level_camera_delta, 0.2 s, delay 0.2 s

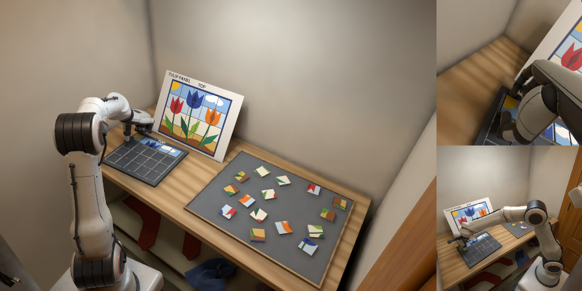R -348 835 1085, -11 99 6, 47 0 88, 24, tips 24 35 155, 24 97 157, 9 64 89, -14 61 80, -31 59 72. Base. Camera 858, 2 62 78, 100 -4 0

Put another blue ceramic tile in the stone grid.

R500500500500500500501t500499500i500501500m500500500r500500500l501500500
